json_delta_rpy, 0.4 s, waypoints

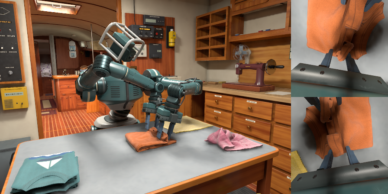R 373 48 846, 19 -26 -95, -1 -96 26, 41. L 505 44 845, -6 -27 -96, -2 96 -27, 40. Base. Camera 1260 -385 1165, -90 41 -16, 42 91 -2

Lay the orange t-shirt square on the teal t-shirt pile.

{"right": {"position": {"x": 0.3, "y": -2.2, "z": 0.6}, "rotation": {"roll": 1.0, "pitch": -0.1, "yaw": -0.1}}, "left": {"position": {"x": -0.1, "y": -2.6, "z": 0.4}, "rotation": {"roll": 1.1, "pitch": 0.3, "yaw": 0.0}}, "base": {"forward": 0.0, "left": -0.1, "turn_left": 0.0}}
